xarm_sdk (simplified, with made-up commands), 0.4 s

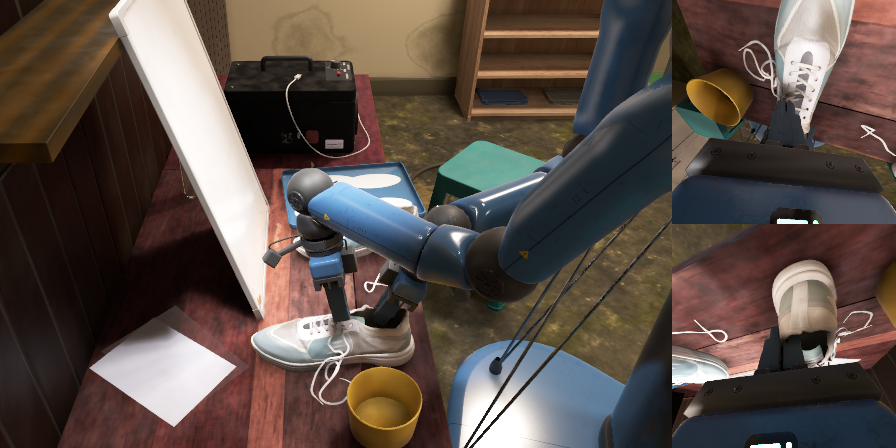R 394 15 57, 42 6 -91, -12 99 1, 8. L 456 73 101, -27 18 -95, 20 -95 -24, 0. Base. Camera 293 772 825, 19 -78 -60, -97 -25 1
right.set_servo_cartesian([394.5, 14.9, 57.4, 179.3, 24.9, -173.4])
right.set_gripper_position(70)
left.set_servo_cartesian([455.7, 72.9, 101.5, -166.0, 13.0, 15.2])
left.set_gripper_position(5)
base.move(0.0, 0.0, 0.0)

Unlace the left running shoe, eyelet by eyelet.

right.set_servo_cartesian([394.2, 13.6, 53.6, 179.2, 24.7, -173.4])
right.set_gripper_position(0)
left.set_servo_cartesian([456.1, 73.0, 101.5, -165.9, 13.0, 15.2])
left.set_gripper_position(95)
base.move(0.1, 0.0, 0.0)
